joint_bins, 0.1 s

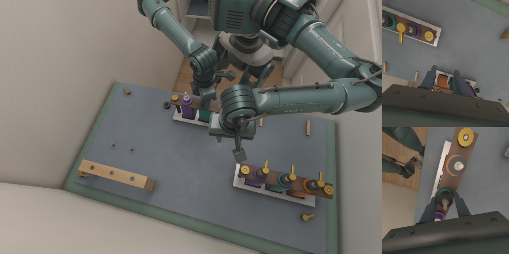R joints 101 -16 -96 73 -77 85 -68, 370 174 167, 0 0 -100, 41 91 0, 40. L joints 116 66 -103 99 102 -99 -105, 439 359 244, 0 0 -100, 66 -75 0, 41. Torso joints 427. Base. Camera 608 463 783, -19 -36 -91, -77 64 -9

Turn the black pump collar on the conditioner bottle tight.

126 128 130 128 125 130 83 92 128 128 128 128 128 128 128 95 128 128 128 128
